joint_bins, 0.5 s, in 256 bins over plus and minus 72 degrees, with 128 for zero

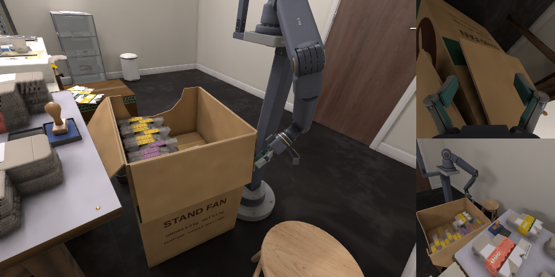R joints -57 118 24 90 60 -77 61, 245 159 541, 67 -23 -71, 69 55 47, 96. Camera 790 509 1059, -52 -64 -56, -80 59 7

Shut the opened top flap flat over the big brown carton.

128 128 118 119 129 140 123 254
